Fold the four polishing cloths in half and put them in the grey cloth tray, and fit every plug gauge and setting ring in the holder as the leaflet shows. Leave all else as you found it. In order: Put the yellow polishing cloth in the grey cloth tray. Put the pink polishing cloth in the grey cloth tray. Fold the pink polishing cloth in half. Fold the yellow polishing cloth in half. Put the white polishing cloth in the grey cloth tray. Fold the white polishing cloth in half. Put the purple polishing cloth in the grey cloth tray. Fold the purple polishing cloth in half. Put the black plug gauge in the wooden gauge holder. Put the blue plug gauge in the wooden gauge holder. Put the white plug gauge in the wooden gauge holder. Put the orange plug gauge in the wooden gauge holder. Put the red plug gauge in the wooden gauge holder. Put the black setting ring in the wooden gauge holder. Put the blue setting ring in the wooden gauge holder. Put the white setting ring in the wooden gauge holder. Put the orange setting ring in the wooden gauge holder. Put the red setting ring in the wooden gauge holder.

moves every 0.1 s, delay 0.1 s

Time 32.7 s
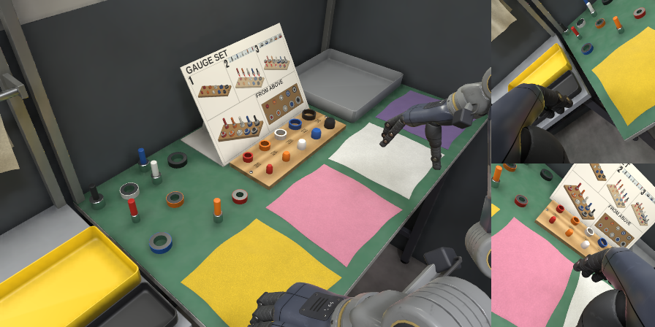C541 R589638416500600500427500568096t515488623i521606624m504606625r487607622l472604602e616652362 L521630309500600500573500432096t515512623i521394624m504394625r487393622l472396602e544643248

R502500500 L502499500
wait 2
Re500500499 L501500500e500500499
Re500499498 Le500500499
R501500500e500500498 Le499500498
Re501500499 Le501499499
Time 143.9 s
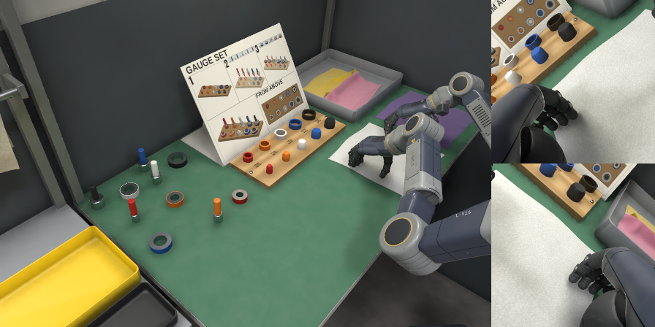C541 R621691499495600496417498555063t514508624i521585626m504586625r487586621l473588609e666669421 L590691464504600506565502424062t515492624i521415625m504414626r487414622l472412610e579654367

Rm501500500 L500502500
hold
Rt501501501 L501502499
R501502499
hold
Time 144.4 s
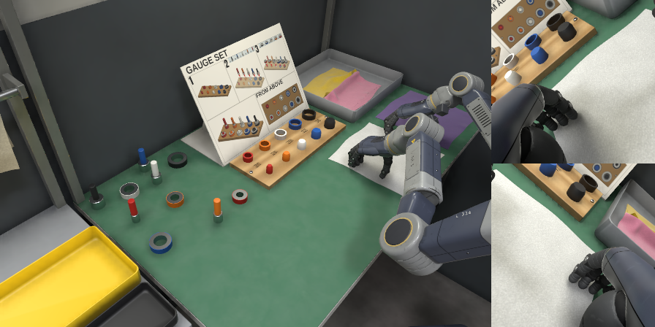C541 R621691499495600495417498555062t515508624i521585626m504586625r487586621l473588609e666668421 L590691464504600506565502424063t515492624i521415625m504415625r487414622l472412610e579654367

Rt501500500 Lt501500500
Rr500498500l500497500
Rt501504500i500497500m500499500r500495500l500494500 Lt501499500
Rt501509500i500495500m500497500r500495500
Rr500496500
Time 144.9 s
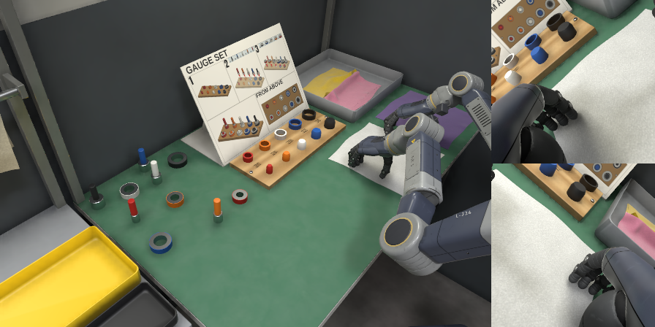C541 R621691499495600495417499555061t515509625i521584626m504586625r487583621l473583609e665668421 L590691464504600506565502424063t515492624i521415625m504415625r487414622l472412610e579654367

Rt500507500r500497500l500498500
Rt500505500m500497500
Rt501508499i500498500m500496500r500498500l500498500 L500503499t500494500i500505500m500505500r500505500l500503500
Rt501512499i500496500
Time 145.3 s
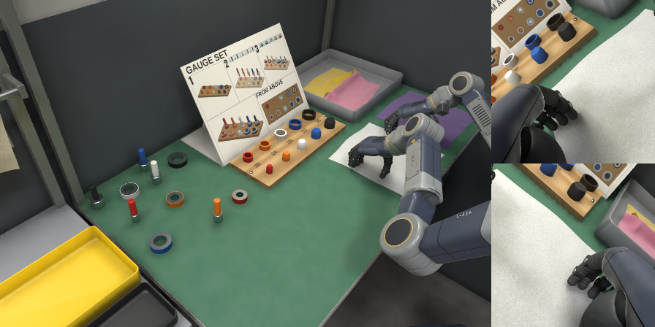C541 R621691499495600495417499555057t515510625i521580626m504584625r487579621l473581609e665668421 L590691464504600506564502424062t515492624i521416626m504415625r487415622l472413610e579654366

Rt501512499i500496500m500495500r500498500l500498500 Lr500505500
R500503499t501511499i500495499m500493500r500496500l500497500 Li500505500m500505500r500505500l500503499
Rt500510499i500495499m500492500r500495500l500496500 Li500505500r500505500
Rt500510499l500496500 Lt500499500i500505500m500501500r500505500l500503500
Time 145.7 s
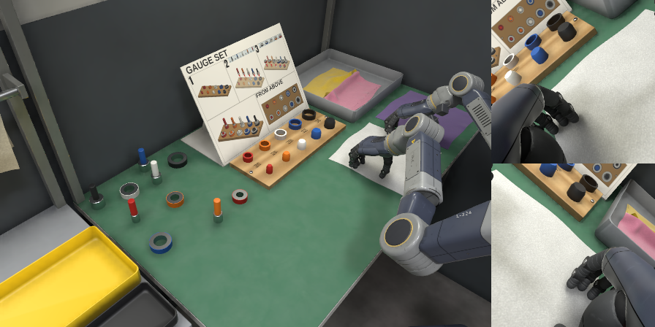C541 R621691499495600496417498555045t515518624i521575625m504582625r487576622l473578609e666668421 L590691464504600506564502424058t515491624i521421626m504416625r487421622l472417609e579654366

Rt500508499i500496500m500492499r500496500l500496500 L501504499i500505500r500505500l500505500
Rt500506499i500496500m500492499r500496500l500496500 Li500505500r500505500l500505500
Ri500496500m500491499r500496500l500496500 L501503499i500505500r500505500l500504500
R502503499t500504500i500496500m500492500r500497500l500496500 Li500506500r500505500l500505500
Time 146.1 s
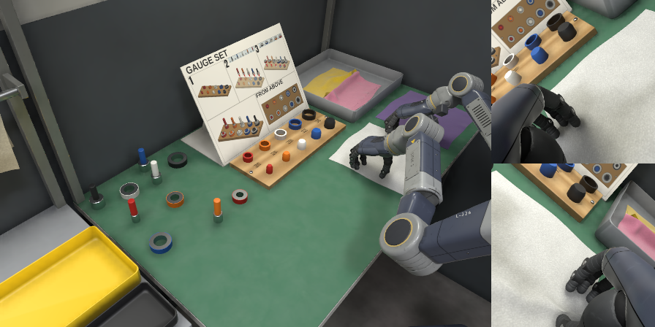C541 R621691499495600496417498555030t516528623i521569625m504577625r487570622l473572609e666669421 L590691464504600506565502424055t515492624i521428626m504416625r487428622l472423609e579654367

Rt500503500r500497500 Li500506500r500505500l500505500
Rt500503500i500497500m500492500r500497500l500497500 Li500506500r500505500l500505500
R503504499t500504499i500497499m500492499r500497500l500497500 Li500506500r500505500l500505500
Ri500497499m500491499r500497500l500497500 Li500506500r500505500l500505500
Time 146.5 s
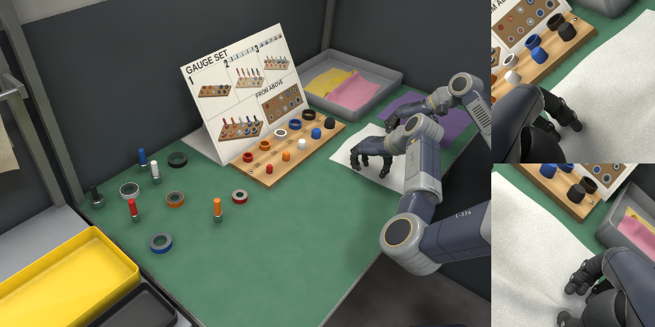C541 R620691499494600496417497555024t516532623i521566624m504575625r488567622l473569609e666669421 L590691464504600506565502424051t515492624i521436626m504416625r487434622l472429609e579654367

Ri500497500m500491499r500497500l500497500 L501502499i500506500r500505500l500505500
Rt500502500 Li500506500r500505500l500505500
Li500506499r500505500l500505500
Rt500502500i500499500m500491499r500499500l500499500 Li500506499r500506500l500505500
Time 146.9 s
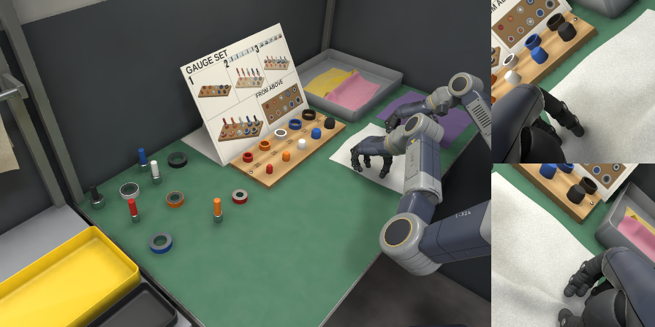C541 R620691499494600496417497555019t516534622i521563624m504573625r488564621l472566609e666669421 L590691464504600506565502424047t515492624i521443626m504416625r487440622l472435609e579654367

Rt500502500i500498500r500498500l500498500 Li500506500r500506500l501505500
Rm500491499 Lr500506500l501506500
Rt500502500r500498500l500498500 Li500505500r500506500l500505500
Rt500502499i500498499m500491498r500498500l500498500 Lt500495500i500505499r500503500
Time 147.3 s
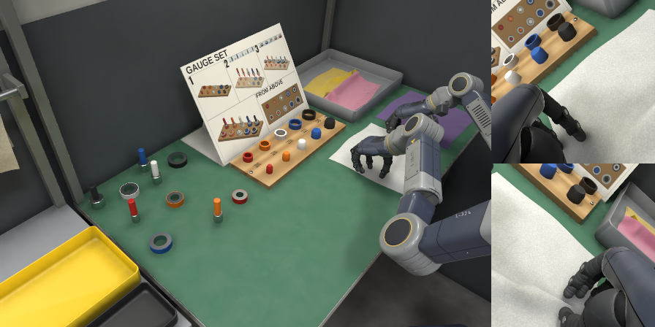C541 R620691499494600496417497555015t516536622i521561624m504571626r488562621l472564609e666669421 L590691464504600506565502424044t515492624i521449626m504416625r487448622l473442609e579654367

Rt500508497i500495498m500490498 Lt501486500i500505498m500503500r500490500l500494500
Rt502520492i500489496m501487497 L501503499t502472496i499510495m500507499r500490500
Rt503526487i499486494m501486496r500499500l500499500 L501504499t503459490i498516492m500512498l500495500
R503504499i499488495r500499500l500499500 Lt504457486i498517491m500514497r500500499l500501500
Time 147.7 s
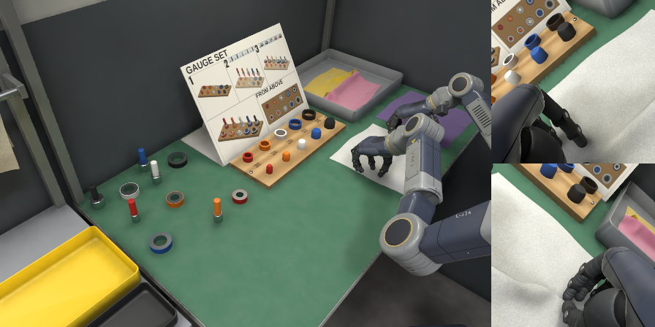C541 R621691499494600496417498555000t517547619i521557623m504563624r488560621l472562609e666669421 L590691464504600506564502424015t516470622i520460621m504420624r487440622l472437609e579654367

R502504499t502518490i499486495m500490497r500497500l500497500 L500504499t503472489m500514498r500504500l500505500
Rm500490497 Lt504476490m500512499r500506500l500506500
Rt502516492i500486495m500491498r500497500l500497500 L502503498t505476490i498516491m500510499r500506500l500506500
Rt502517491i500485494m500490497l500498500 Lt505476489m500507499r501506498l500506500
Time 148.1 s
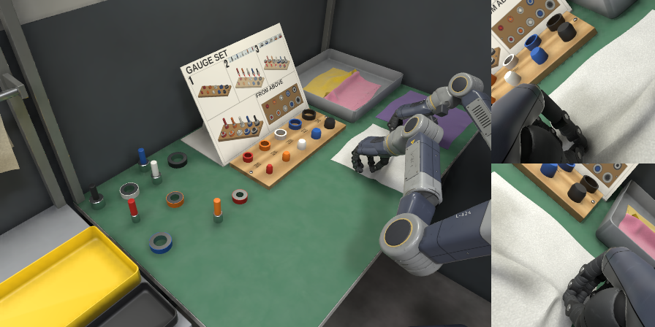C541 R621691499494600496417498555000t517550617i520556623m504560624r488557621l472559609e666669421 L589691464504600506564503423002t513462621i520456623m504434623r487442622l472443609e579654366

Rr500498500l500498500 Lt506475488m500505499r501507497l500506500
Rt502518491i499482493m501490497r500497500l500497500 L502504498t503504504i500497501m500499503r500501500l501505500
Rt502518490m501490497 L502503498t504509507m500499504r500499501l501504500
Rm501489496 Lt504508506m500499503
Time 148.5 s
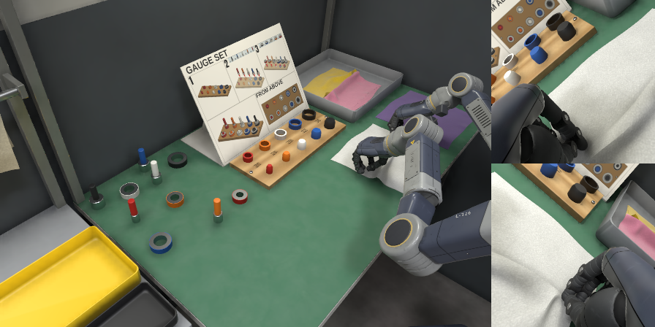C541 R621691499494600496417498555000t517551618i521556625m504558624r488554621l472556609e666669421 L589691464504600506564503424000t510456621i520456623m504437623r488446621l472449610e579654366

Rt502520489i498481492m500489496r500498500l501498500 Lt505503503m500501502
R502505500m500489496 Lt505502503m500502501
Ri500480491 Lt505502503m500498501
Rt503521488m501489496r500499500l500499500 Lt505502503
